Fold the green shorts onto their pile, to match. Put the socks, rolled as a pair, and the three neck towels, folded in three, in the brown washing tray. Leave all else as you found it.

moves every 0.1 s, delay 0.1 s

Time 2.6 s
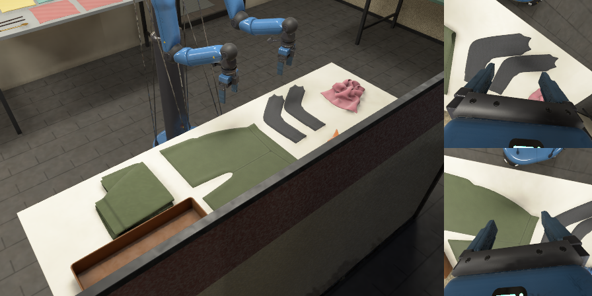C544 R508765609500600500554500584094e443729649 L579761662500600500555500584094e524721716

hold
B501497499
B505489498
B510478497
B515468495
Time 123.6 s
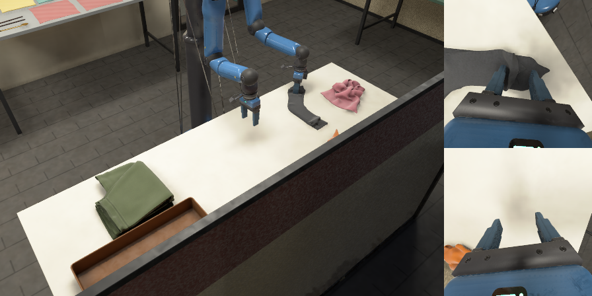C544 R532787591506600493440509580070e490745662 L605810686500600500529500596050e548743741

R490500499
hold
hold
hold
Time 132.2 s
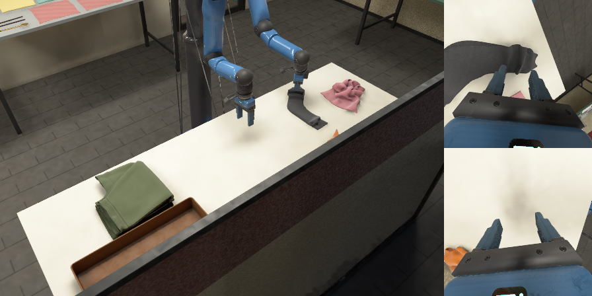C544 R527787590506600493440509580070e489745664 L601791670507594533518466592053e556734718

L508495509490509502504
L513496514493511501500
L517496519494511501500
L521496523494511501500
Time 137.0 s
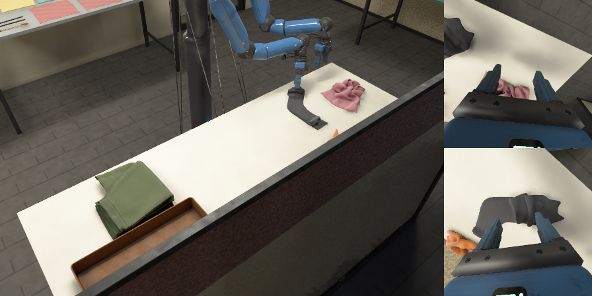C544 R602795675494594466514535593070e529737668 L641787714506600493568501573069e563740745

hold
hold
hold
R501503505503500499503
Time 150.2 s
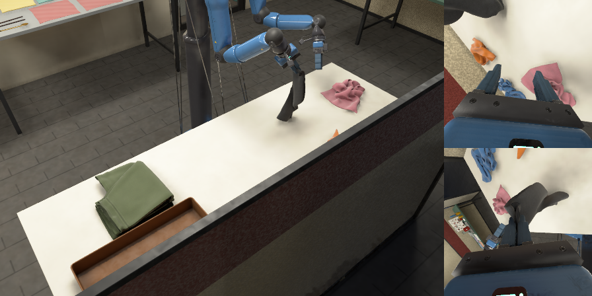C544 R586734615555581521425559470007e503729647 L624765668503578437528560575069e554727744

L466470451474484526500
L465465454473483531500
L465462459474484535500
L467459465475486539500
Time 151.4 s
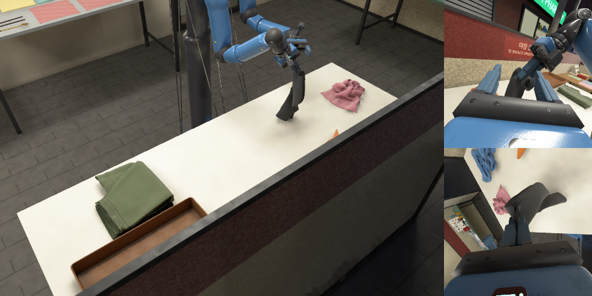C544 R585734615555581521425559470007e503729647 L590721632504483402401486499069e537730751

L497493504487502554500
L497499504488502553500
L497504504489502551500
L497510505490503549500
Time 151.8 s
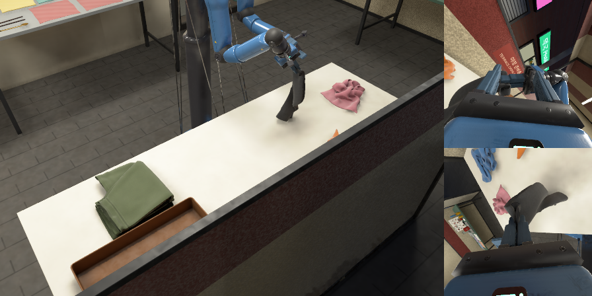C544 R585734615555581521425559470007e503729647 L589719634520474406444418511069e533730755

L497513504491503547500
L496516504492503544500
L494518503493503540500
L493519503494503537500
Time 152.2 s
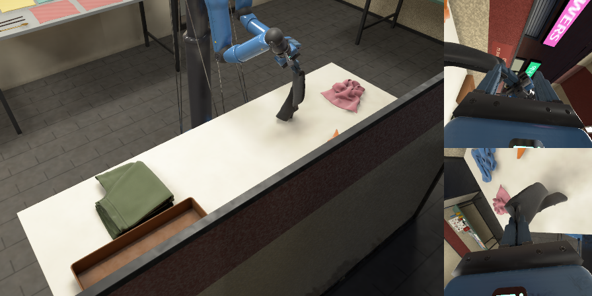C544 R585734615555581521425559470007e503729647 L587725636533480408510403524069e531730760

L492519503495502534500
L491518502497501530500
L491516502498501526500
L492514502498501522500
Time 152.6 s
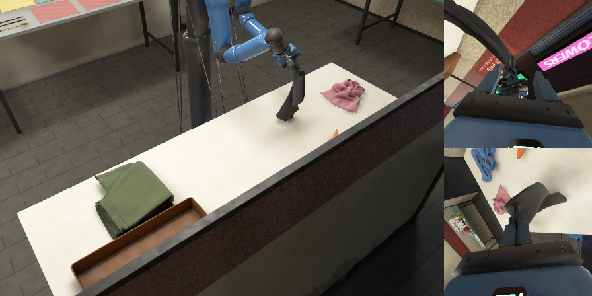C544 R585734615555581521425559470007e503729647 L584734637537492408556422529069e530730763

L492512501498501518500
L494509501499501513500
L496506500499501509500
L497503500500500505500
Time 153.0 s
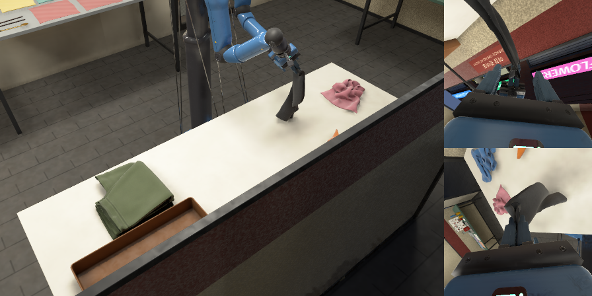C544 R585734615555581521425559470007e503729647 L581738637537499407573439530069e529730765

hold
L499500500500500500500
L500500500
hold
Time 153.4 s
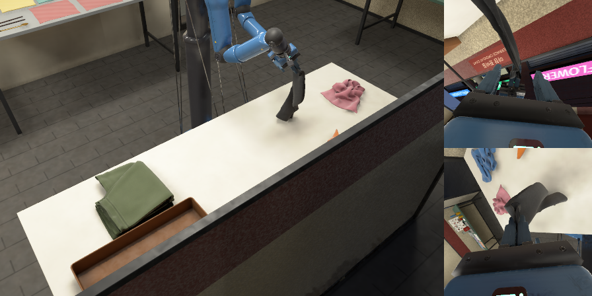C544 R585734615555581521425559470007e503729647 L580739637537500407575442530069e529730766

L501500499
L502500495
L503499490500500500497
L505499486
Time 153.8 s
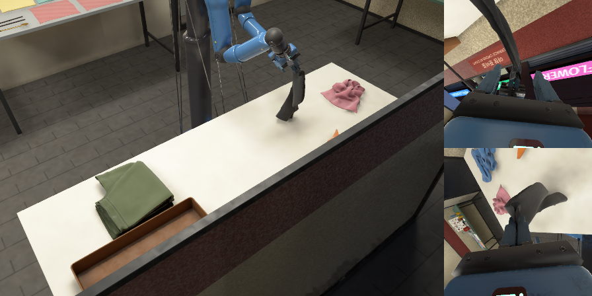C544 R585734615555581521425559470007e503729647 L581739636537500407575441530069e529730765

L506499483
L507499481500500500496
L508499480500500500492
L508499479
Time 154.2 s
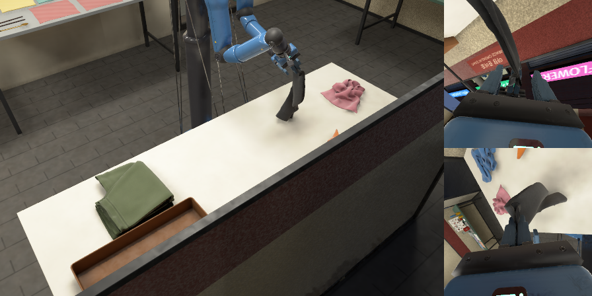C544 R585734615555581521425559470007e503729647 L584739628537500407575442530057e532730757

L508499479500500500497
L508499479
L508499480501500500497
L507499482
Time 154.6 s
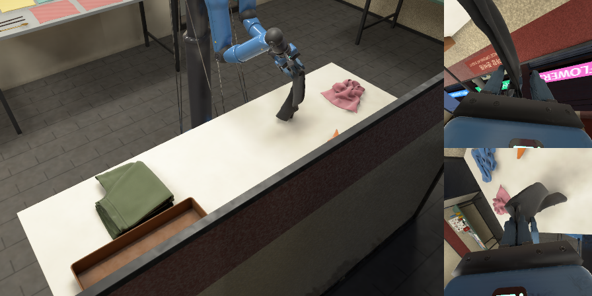C544 R585734615555581521425559470007e503729647 L588738619537500407575441530051e536730748

L505499484
L505499487
L504499491
L502499496
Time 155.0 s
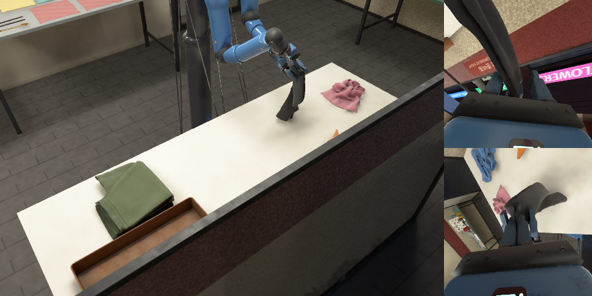C544 R585734615555581521425559470007e503729647 L590738612537500407575441530052e539729741

L500499499
hold
hold
L500500500500500500478
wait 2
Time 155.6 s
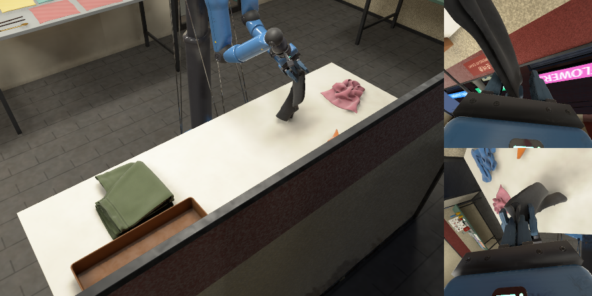C544 R585734615555581521425559470007e503729647 L591738611537500407575441530052e539729740

hold
hold
hold
L499499500500500500484
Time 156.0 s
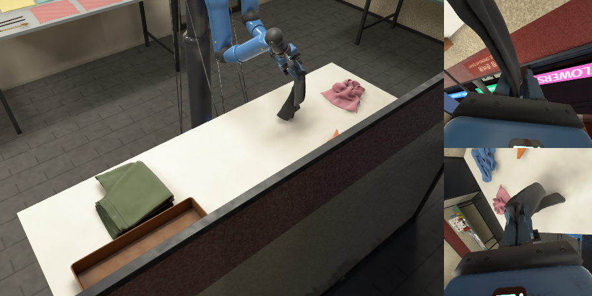C544 R585734615555581521425559470007e503729647 L591738611537500407575441530030e539729740

hold
hold
hold
L500500500500500500486
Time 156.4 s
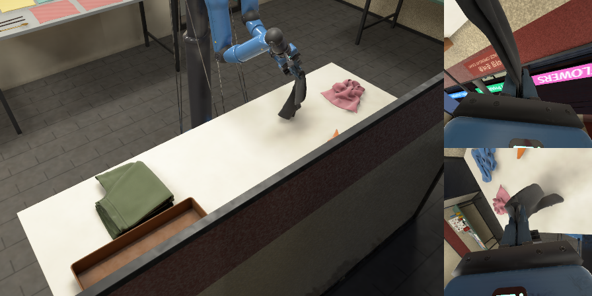C544 R585734615555581521425559470007e503729647 L590738611537501407575441530014e539729740

hold
hold
hold
hold
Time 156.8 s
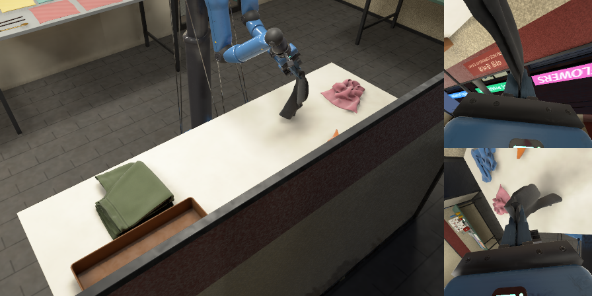C544 R585734615555581521425559470007e503729647 L591738611537500407575441530008e539729740

hold
hold
hold
hold
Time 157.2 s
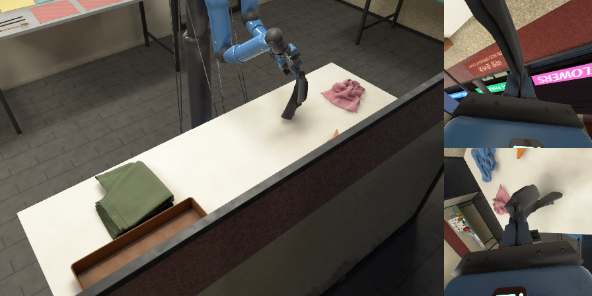C544 R585734615555581521425559470007e503729647 L591738611537501407575441530008e539729740

hold
hold
hold
hold
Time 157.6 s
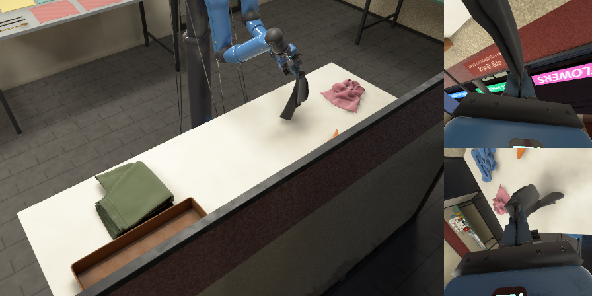C544 R585734615555581521425559470007e503729647 L591738611537501407575441530008e539729740

hold
hold
R500499500500500500515
hold
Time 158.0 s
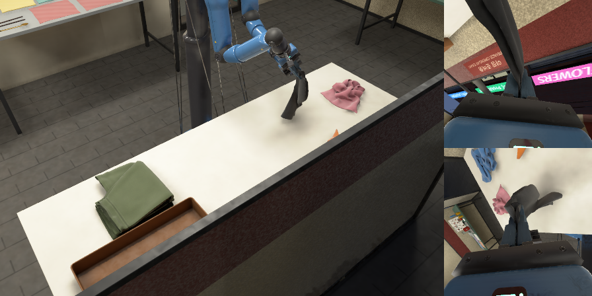C544 R585734615555581521425559470007e503729647 L591738611537501407575441530008e539729740

R500500501500499500512
hold
R500499500500500499526
R500499500
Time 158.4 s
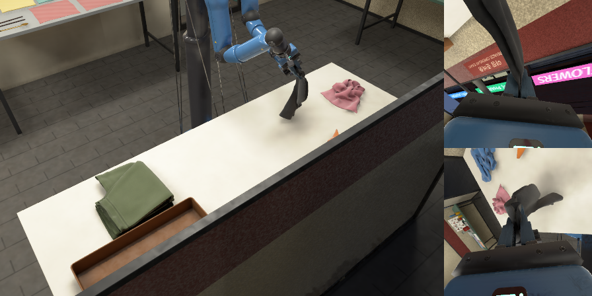C544 R585734616554581522425559470022e503729647 L591738611537501407575441530008e539729740

R499498500500500500513
R497493499
R494487498
R490481496
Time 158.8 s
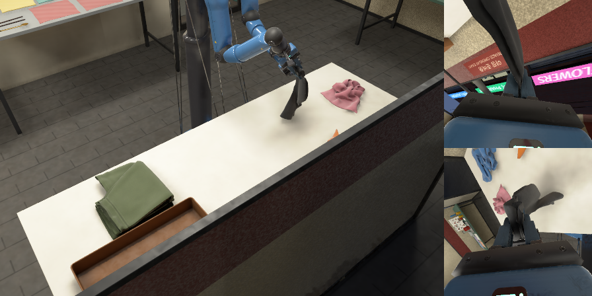C544 R585732615555581522425559470033e503729647 L591738611537501407575441530008e539729740

R486478494500500499503
R484483494501500497500
R484491494502500495508
R483495493503499493500
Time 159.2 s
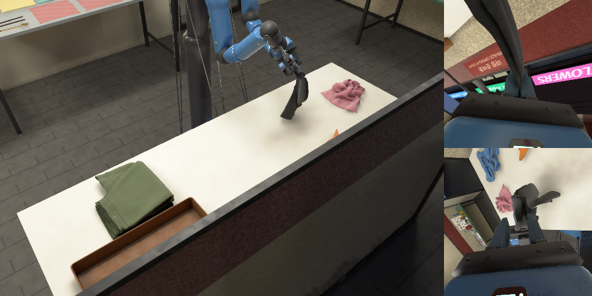C544 R579724613557579522426561470038e504729644 L591738611537500407575441530008e539729740

R483497492504499491508
R483499491505500490500
R482500491505500490507
R481501491504500490500
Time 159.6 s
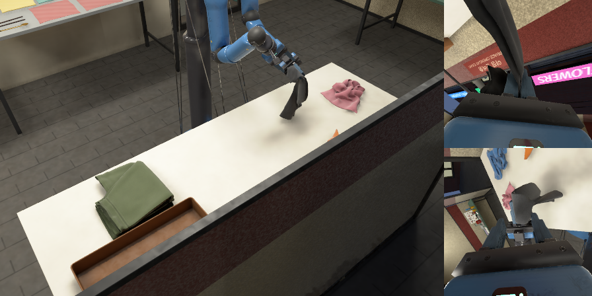C544 R572723609566570527435572474054e499730648 L590738611537500407575441530008e539729740

R482502491503500490506
R482503491503500491500
R483504491503500492504
R484505491503500493500
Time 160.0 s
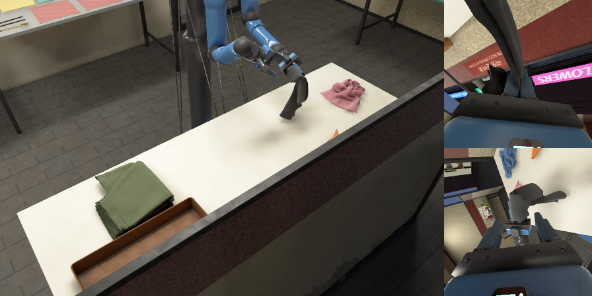C544 R564724605576558530447582478067e495730652 L590738611537501407575441530008e539729740

R485506492503500494504
R487506493502500495500
R489504494502500496500
R494502497
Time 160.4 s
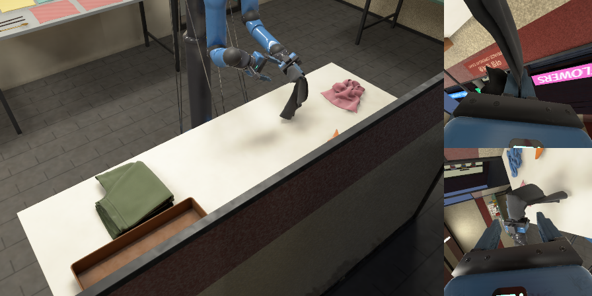C544 R557726602581548532455588482075e494730654 L590738611537501407575441530008e539729740

hold
hold
hold
hold
hold
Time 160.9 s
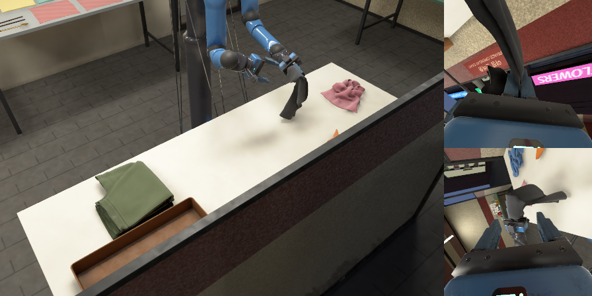C544 R556727601582547533457588483075e494730654 L591738611537501407575441530008e539729740

hold
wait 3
L500500501504500490500
L500500500508500479500
L500499500510500474500
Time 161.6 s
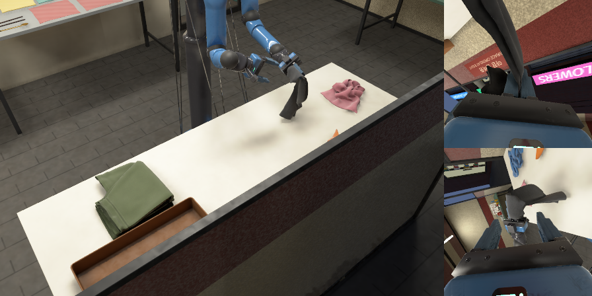C544 R556727601582547533457588483075e494730654 L591738611537501407572436528008e539729740

L500499500510500473500
L500500500511500473500
L500500500511500473500
L500500500511500472500
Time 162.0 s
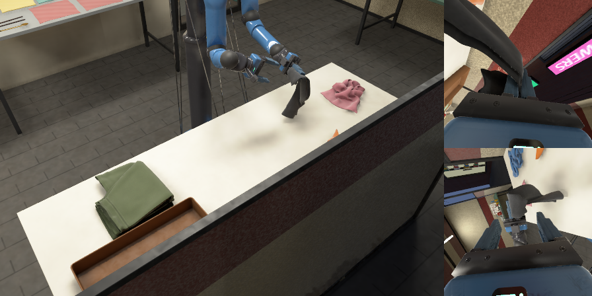C544 R556727601582547533457588483075e494730654 L591738611537500407540410516008e539729739

L500500500511500472500
L500500500511500473500
L499500501511500474500
L500500501509500477500
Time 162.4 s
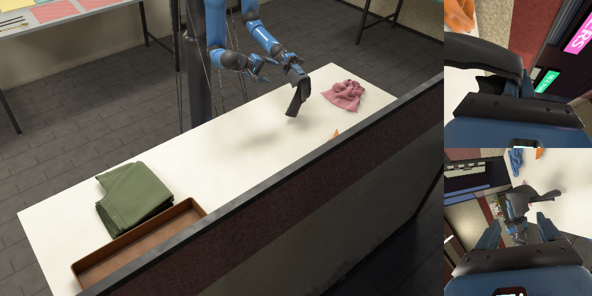C544 R556727601582547533457588483075e494730654 L591738611537500407499400499008e539729739

L500499500507500482500
L500499500505500486500
L500500500505500487500
L500500500505500489500
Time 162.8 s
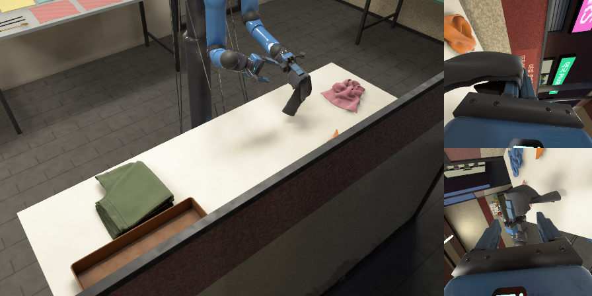C544 R556727601582547533457588483075e494730654 L590738611537500407470405488008e539729740

L500499500503500492500
L500499500502500494500
L500500501502500494500
L500500500503500494500
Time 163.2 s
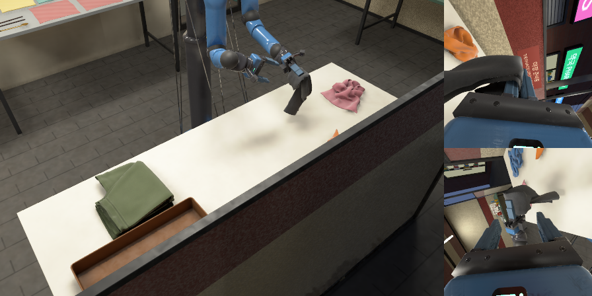C544 R556727601582547533457588483075e494730654 L591738611537500407458411483008e539729739

L500500500502500494500
L500499500502501495500
L500500501502500495500
L500500500503500494500
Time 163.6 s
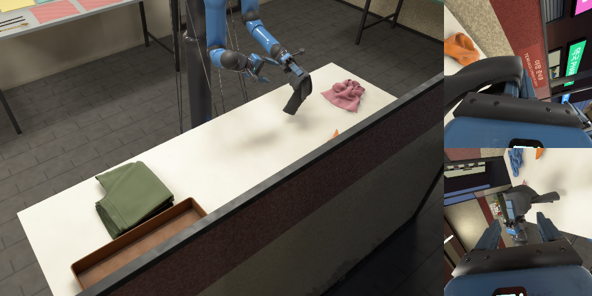C544 R556727601582547533457588483075e494730654 L591738611536500407450416481008e540729739

L499499500503500494500
L500499500504500490500
L500500500508500482500
L500500500510500475500
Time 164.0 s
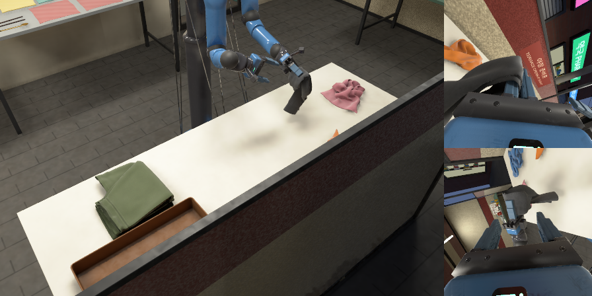C544 R556727601582547533457588483075e494730654 L590738611537500407441423477008e539729740

L500499500511501473500
L500499501512501472500
L500499501512500472500
L500500500512500473500
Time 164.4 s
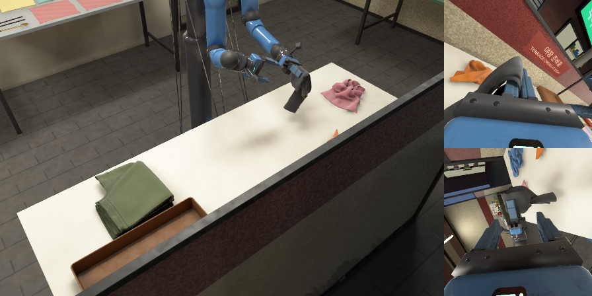C544 R556727601582547533457588483075e494730654 L591738611536500407416457467008e540729740

L500499500512500473500
L500499500512500473500
L500499500512500473500
L500499500512500473500
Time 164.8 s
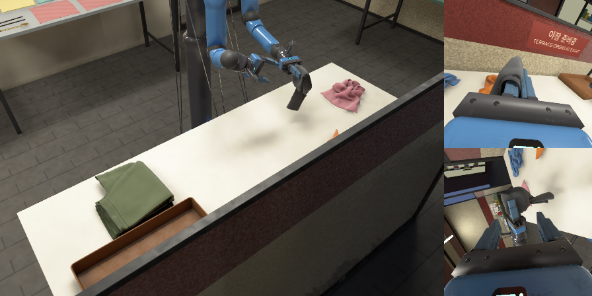C544 R556727601582547533457588483075e494730654 L591738611537500407407501463008e540729739

L500499501512500473500
L500499501510500478500
L499500500505500489500
hold
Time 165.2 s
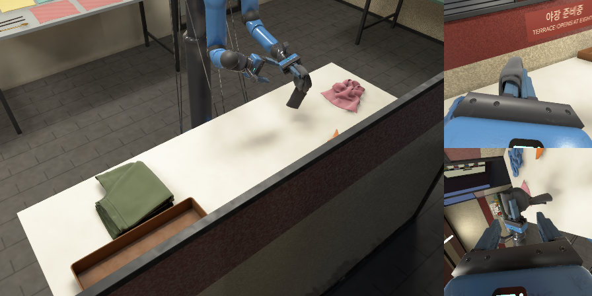C544 R556727601582547533457588483075e494730654 L591738611537500407415542467008e539729740

L500499500
hold
L500499500500500500500
hold
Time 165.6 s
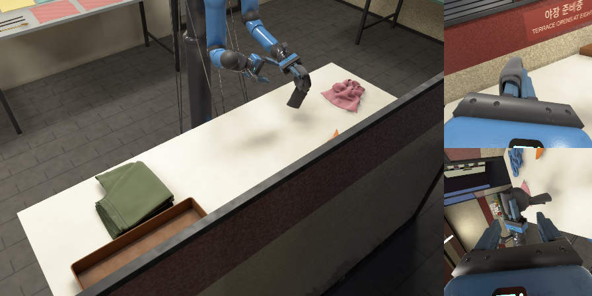C544 R556727601582547533457588483075e494730654 L591738611537500407416544467008e540729740

hold
hold
hold
hold
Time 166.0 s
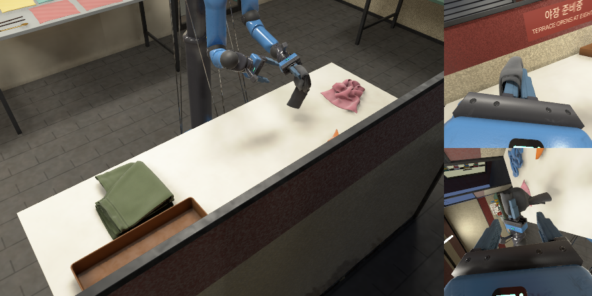C544 R556727601582547533457588483075e494730654 L591738611537500407416544467008e540729739

hold
hold
hold
hold
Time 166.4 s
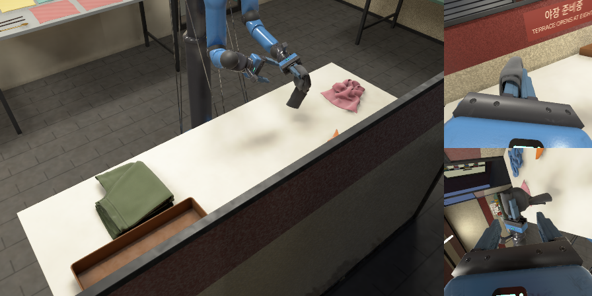C544 R556727601582547533457588483075e494730654 L591738611537500407416544467008e540729739

hold
hold
hold
hold
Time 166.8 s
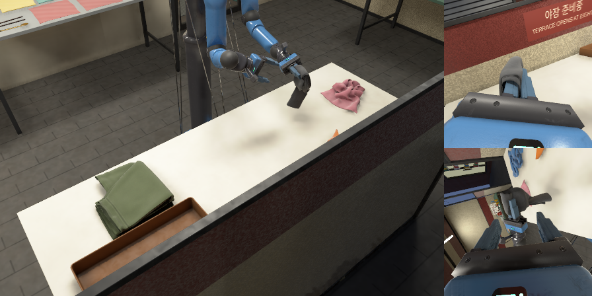C544 R556727601582547533457588483075e494730654 L591738611537500407416544467008e539729739

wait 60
L500501500501500498500
L501505499504500494500
L501510498508500487500
L501516497512500479500
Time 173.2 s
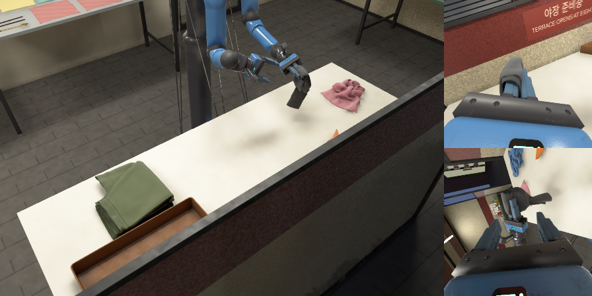C544 R556727601582547533457588483075e494730654 L591739611537501407418548468008e540729739

L502521496516501473500
L502525496520503467500
L502529496522504462500
L502532496524505459500
